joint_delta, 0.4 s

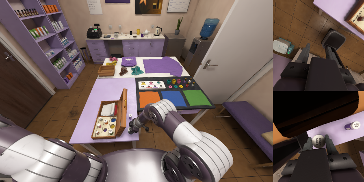R joints -25 1 83 78 83 20 -133, 335 26 900, 9 41 -91, 98 -19 1, 45. L joints 69 13 25 123 -1 20 -50, 160 454 998, -1 0 -100, 31 -95 0, 56. Torso joints 784. Base. Camera 22 -3 1662, 70 -5 -71, -6 -100 0

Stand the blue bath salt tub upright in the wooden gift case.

R532411394680435512548493 L500492523486500499500500 T503 B500500500
